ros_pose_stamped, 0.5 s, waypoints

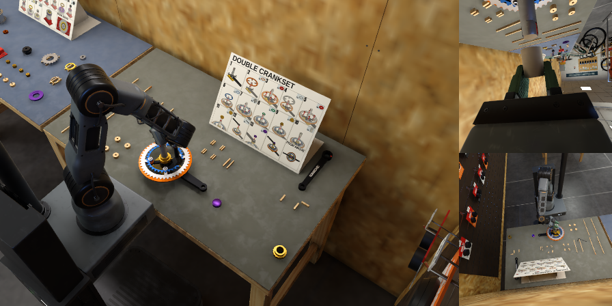R 376 27 205, 24 75 -61, -95 30 -1, 30. Base. Camera -278 -723 1273, 51 36 -78, 58 -82 0
pose: {position: {x: 0.3761, y: 0.0271, z: 0.2053}, orientation: {x: -0.534, y: 0.722, z: 0.258, w: 0.357}}
gripper: {position: 0.0298}
base: {forward: 0.0000, left: 0.0000, turn_left: 0.000}

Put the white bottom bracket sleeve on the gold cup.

pose: {position: {x: 0.3762, y: 0.0286, z: 0.1961}, orientation: {x: -0.534, y: 0.721, z: 0.261, w: 0.357}}
gripper: {position: 0.0004}
